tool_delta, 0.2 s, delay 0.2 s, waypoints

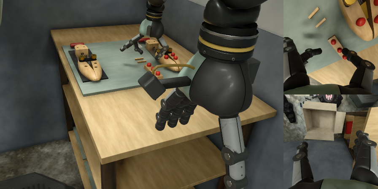R 97 248 260, 0 100 0, -41 0 91, 126, tips 0 -75 145, 23 74 147, 0 74 147, -23 74 147. L 49 392 926, -6 100 2, 95 7 -29, 51, tips 0 39 138, 23 -99 132, 0 -30 131, -23 -103 129. Base. Camera 467, 3 53 85, 100 -6 0

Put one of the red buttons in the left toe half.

R500500500500500500500 L503507506499501499492t500498497i500496496m500502500r500499500 B500500500
